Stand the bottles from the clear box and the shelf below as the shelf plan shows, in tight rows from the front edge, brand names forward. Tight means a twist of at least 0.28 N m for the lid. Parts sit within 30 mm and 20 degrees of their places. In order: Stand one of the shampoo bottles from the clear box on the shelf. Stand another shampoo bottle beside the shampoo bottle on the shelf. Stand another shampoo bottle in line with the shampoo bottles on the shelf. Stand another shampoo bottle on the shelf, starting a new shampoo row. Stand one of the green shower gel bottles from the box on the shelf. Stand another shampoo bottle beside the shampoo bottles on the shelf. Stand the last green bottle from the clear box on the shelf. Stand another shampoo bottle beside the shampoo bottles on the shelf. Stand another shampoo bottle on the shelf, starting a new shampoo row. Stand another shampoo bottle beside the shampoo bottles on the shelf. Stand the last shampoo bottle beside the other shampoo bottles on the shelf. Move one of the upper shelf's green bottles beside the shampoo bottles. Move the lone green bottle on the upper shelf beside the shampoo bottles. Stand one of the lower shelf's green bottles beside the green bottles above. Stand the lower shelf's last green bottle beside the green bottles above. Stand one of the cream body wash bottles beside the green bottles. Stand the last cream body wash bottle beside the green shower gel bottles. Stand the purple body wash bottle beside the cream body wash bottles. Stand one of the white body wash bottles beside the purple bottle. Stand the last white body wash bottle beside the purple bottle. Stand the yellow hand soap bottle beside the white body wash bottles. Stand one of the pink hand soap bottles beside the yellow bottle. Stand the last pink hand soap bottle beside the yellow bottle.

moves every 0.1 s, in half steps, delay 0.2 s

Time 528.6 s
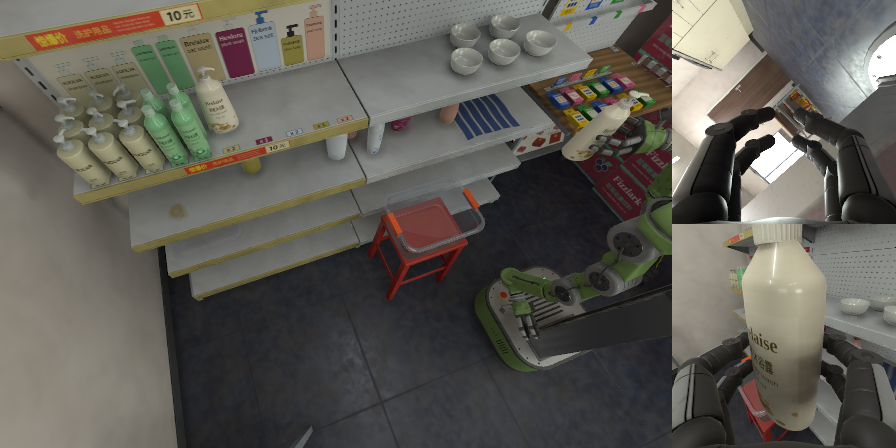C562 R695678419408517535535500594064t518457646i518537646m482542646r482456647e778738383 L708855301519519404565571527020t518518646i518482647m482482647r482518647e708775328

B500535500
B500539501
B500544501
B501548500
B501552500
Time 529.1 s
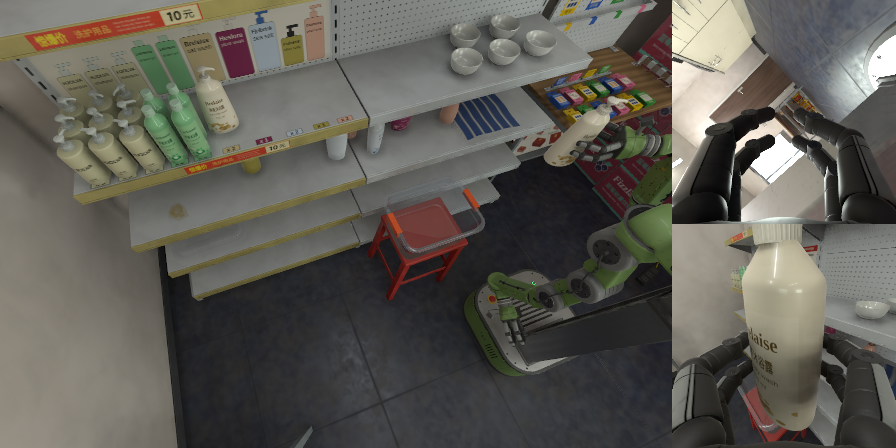C562 R677678413408517535535500594064t518457646i518537646m482542646r482456647e760738377 L690855294520519404565571527020t518518646i518482647m482482647r482518647e690775322

B501555500
B501559500
B501562500
B501565501
B501568501
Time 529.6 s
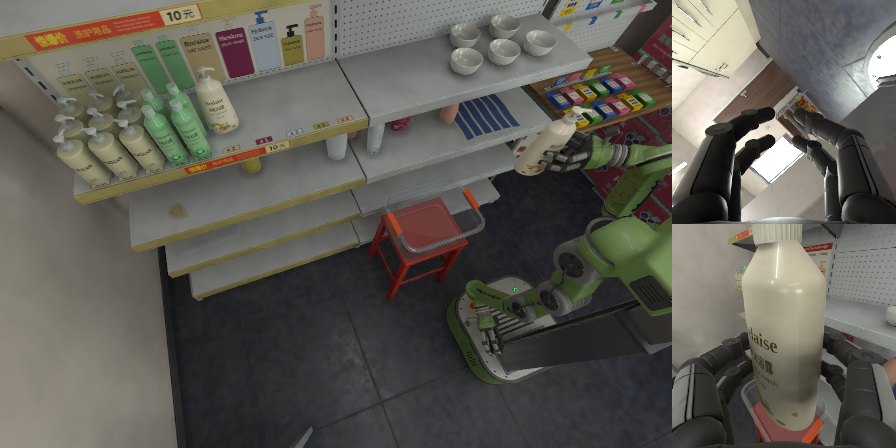C562 R649678404408517535535500594064t518457646i518537646m482542646r482456647e732738367 L662855285520519404565571527020t518518646i518482647m482482647r482518647e662775312

B501570500
B501572500
B501573501
B501574501
B501575500
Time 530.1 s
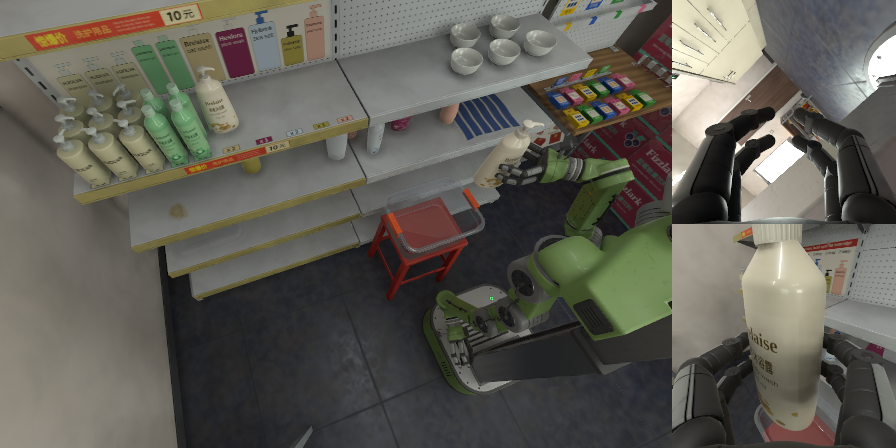C562 R614678392408517534535500594064t518457646i518537646m482542646r482456647e696738355 L627855273520519404565571527020t518518646i518482647m482482647r482518647e627775300

B501576500
B501576500
B501575501
B501575501
B501574501
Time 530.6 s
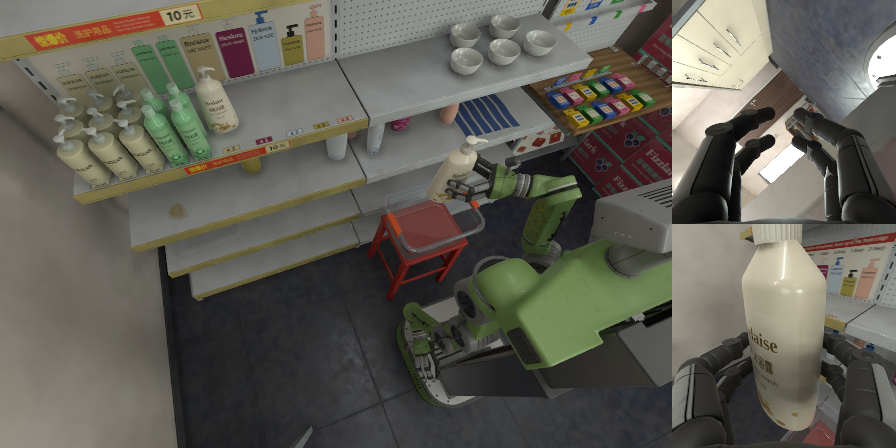C562 R576678378408517534535500594064t518457646i518537646m482542646r482456647e659738342 L589855260520519404565571527020t518518646i518482647m482482647r482518647e590775287

B501572500
B501570500
B501569500
B501566500
B501563500
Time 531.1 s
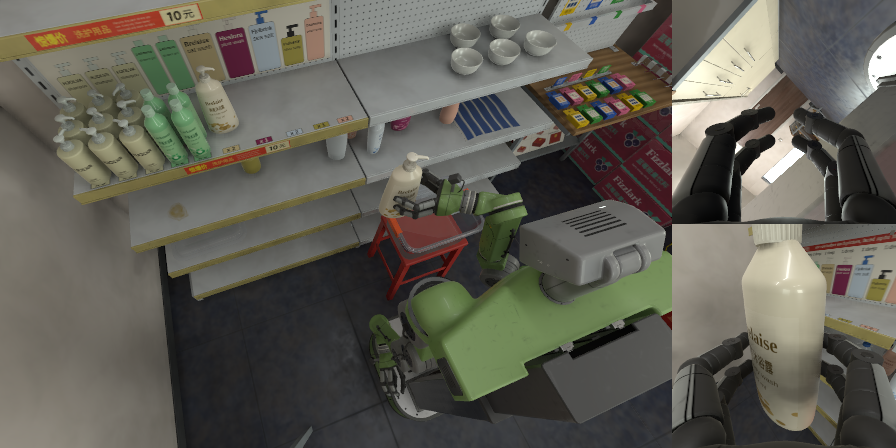C562 R540678366408517534535500594064t518457646i518537646m482542646r482456647e623738330 L554855247520519404565571527020t518518646i518482647m482482647r482518647e554775275

B501560501
B501558501
B501554500
B501550500
B501546500
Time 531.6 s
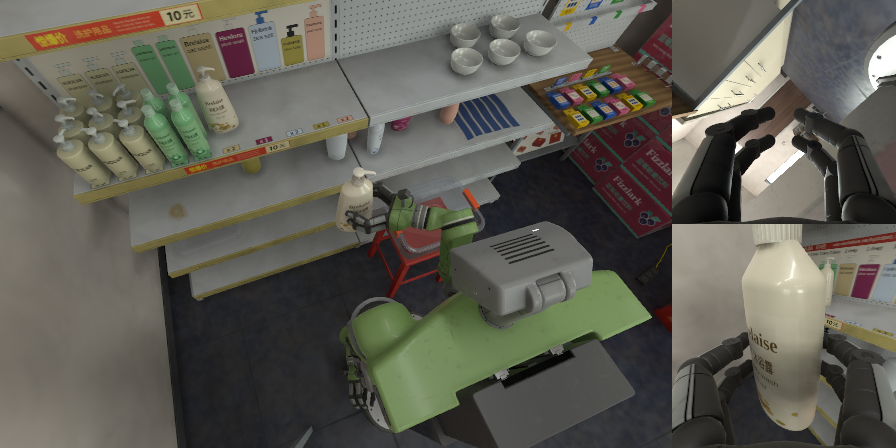C562 R510678356408517534535500594064t518457646i518537646m482542646r482456647e594738320 L524855237520519404565571528020t518518646i518482647m482482647r482518647e524775265

B500541500
B500537500
Rt500531492i500458486m500457488r500544486 B500532501
B501528501
B501522500
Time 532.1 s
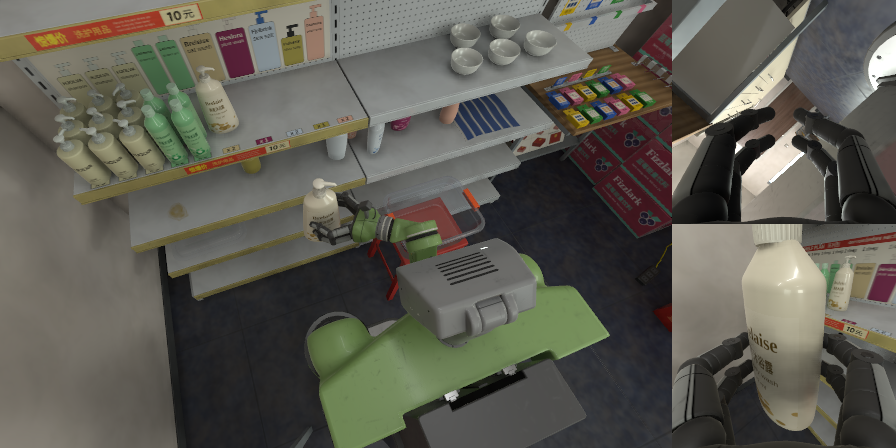C562 R490678349408517534535500594064t518457646i518537646m482542646r482456647e574738313 L504855230520519404565571528020t518518646i518482647m482482647r482518647e505775258

B500517500
B500512500
B500507500
hold
hold
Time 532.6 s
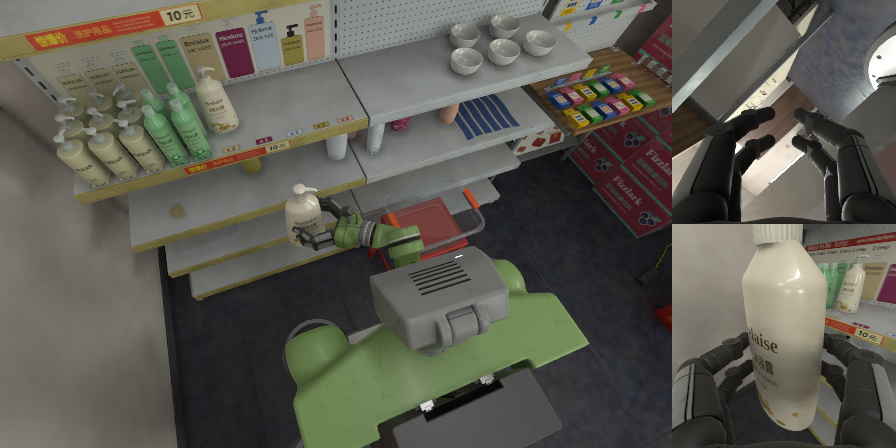C562 R482678346408517534535500594064t518457646i518537646m482542646r482457647e566738310 L497855227520519404565571528020t518518646i518482647m482482647r482518647e497775255

hold
B505502500
B515505500
B528509500
B540512500
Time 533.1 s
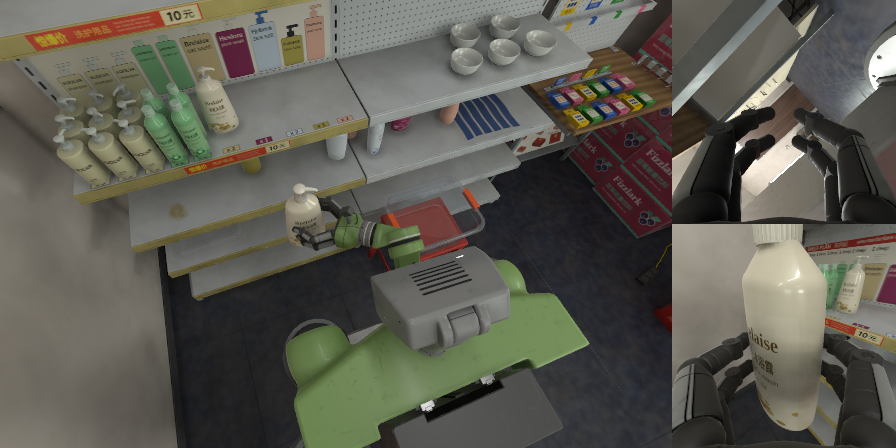C562 R482677347407517534535500594064t518457646i518537646m482542646r482457647e564738312 L495855229520519404565571528020t518518646i518482647m482482647r482518647e495775257

B550515500
B557517500
B561518500
B563518500
B561518501
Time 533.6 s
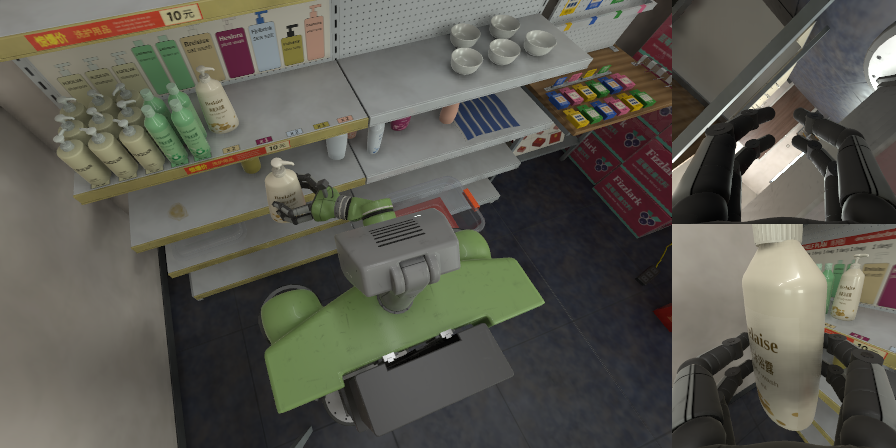C562 R465678370408517534535500594064t518457646i518537646m482542646r482457647e548738334 L479855251520519404565571528020t518518646i518482647m482482647r482518647e479775279

B557517501
B550515500
B542512500
B530509500
B518506500
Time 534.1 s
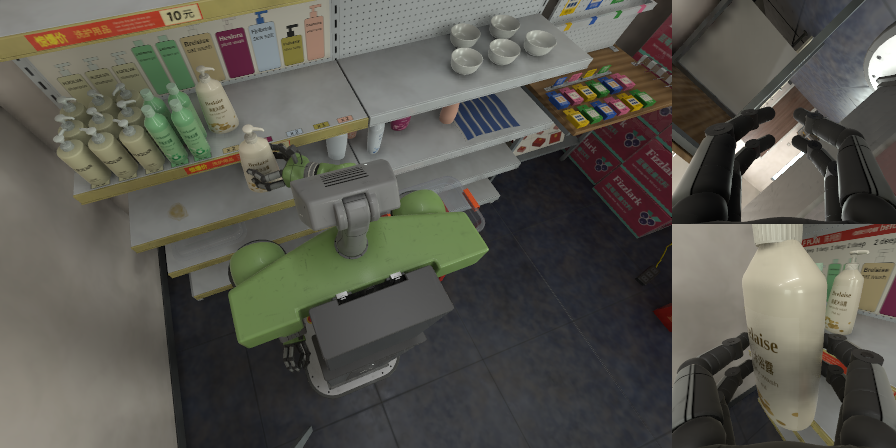C562 R446678394408518534534500594064t518457646i518537646m482542646r482457647e530738358 L461855275520519404565571528020t518518646i518482647m482482647r482518647e461775302

hold
hold
hold
hold
hold
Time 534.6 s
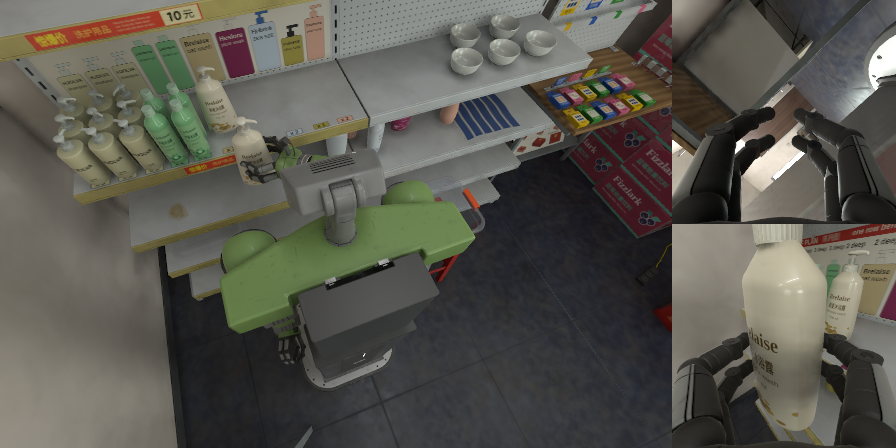C562 R445678396407517534534500594064t518457646i518537646m482542646r482457647e528738361 L459855278520519404565571528020t518518646i518482647m482482647r482518647e458775306

hold
hold
hold
hold
hold
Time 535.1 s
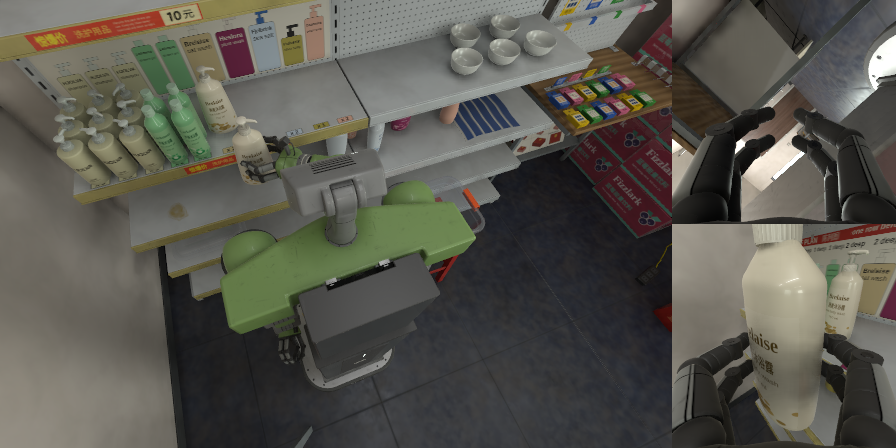C562 R444678397408517534534500594064t518457646i518537646m482542646r482457647e527738361 L458855279520519404565571528020t518518646i518482647m482482647r482518647e458775306

R489498534e477502526
R475498574
R464498610
R460496624500502500500
R464496617
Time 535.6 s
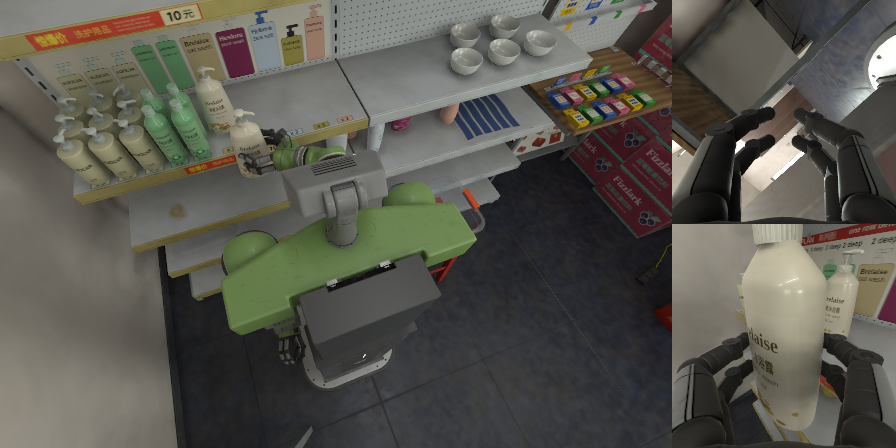C562 R439678410407518534534500594064t518457646i518537646m482542646r482457646e523737369 L458855279520519404565571528020t518518646i518482647m482482647r482518647e458775306

R474496592502502501500
R487496550
R498494514
hold
hold
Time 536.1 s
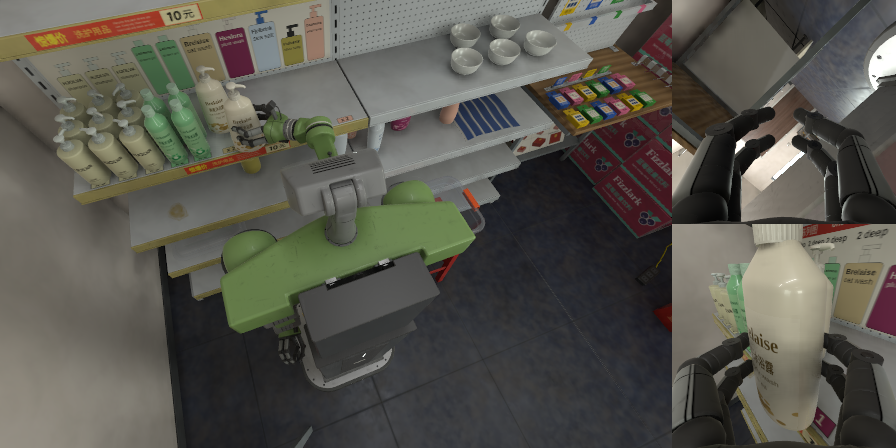C562 R433678430408518534535499594064t518457646i518537646m482542646r482457646e519732379 L458855279520519404565571528020t518518646i518482647m482482647r482518647e458775306

hold
hold
R489500503
R474504509
R459508512
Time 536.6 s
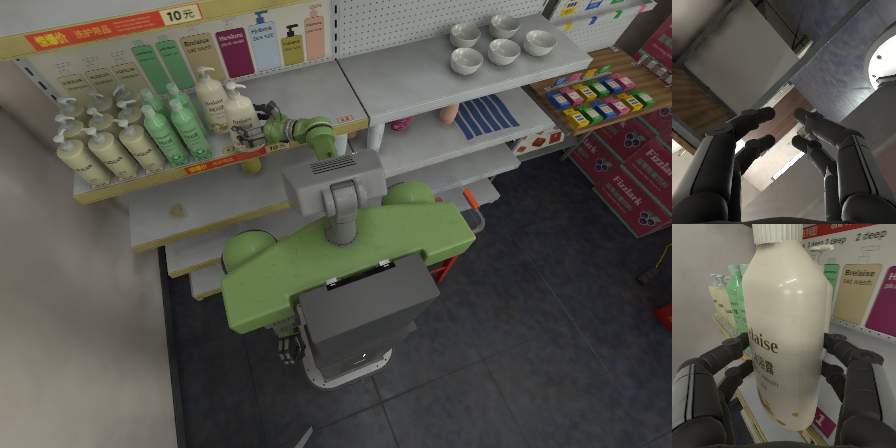C562 R432679431408518535535499594064t518457646i518537646m482542646r482457646e519732379 L458855279520519404565571528020t518518646i518482647m482482647r482518647e458775306

R451510516
R449510518
R451510516
R457508512
R465506510
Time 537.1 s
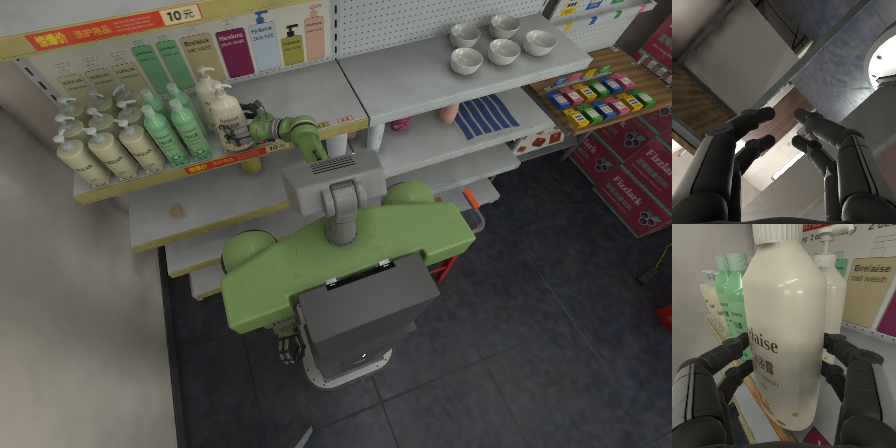C562 R419682435408518535535499594064t518457646i518537646m482542646r482457646e513731381 L458855279520519404565571528020t518518646i518482647m482482647r482518647e458775306

R474502509
R482502505
R491504501
R501506498
R505502497
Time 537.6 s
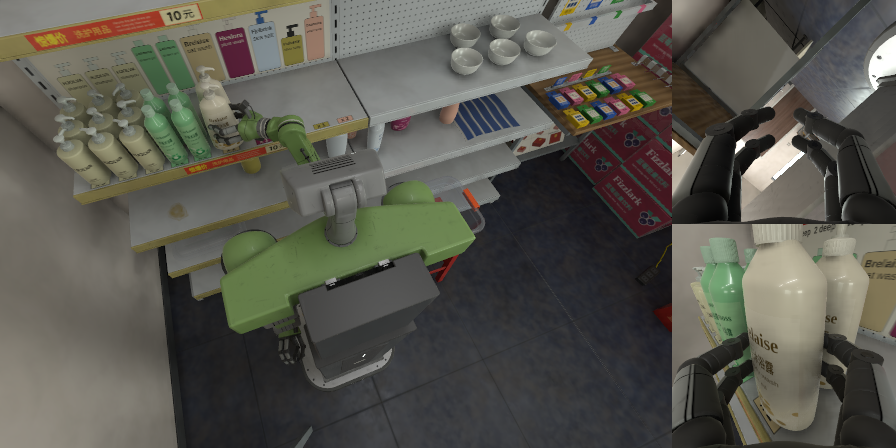C562 R411685438408518535535499594064t518457646i518537646m482542646r482457646e509730382 L458855279520519404565571528020t518518646i518482647m482482647r482518647e458775306

hold
hold
R502500499t500523496i499467492m499466494r499534492
Rt500508499i500488499m500488499r500512499
Rt500499500i500500501m500500501r500499500
